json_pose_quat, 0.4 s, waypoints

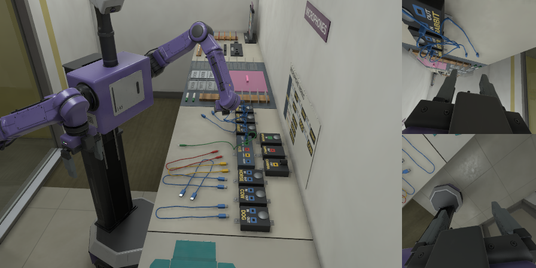R 347 -429 330, 0 0 -100, 0 -100 0, 94. L 398 364 173, -51 58 -63, -75 -66 0, 50. Base. Camera 1071 -912 951, -44 71 -54, 85 53 0
{"right": {"position": [0.347, -0.429, 0.330], "rotation": [0.000, -1.000, 0.000, -0.001], "gripper": 0.094}, "left": {"position": [0.398, 0.364, 0.173], "rotation": [0.177, -0.822, 0.375, 0.390], "gripper": 0.050}, "base": [0.000, 0.000, 0.000]}

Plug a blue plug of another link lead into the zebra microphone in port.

{"right": {"position": [0.346, -0.429, 0.330], "rotation": [-0.001, -1.000, -0.001, -0.001]}, "left": {"position": [0.273, 0.457, 0.144], "rotation": [0.123, -0.848, 0.248, 0.453]}, "base": [0.000, 0.000, -0.001]}
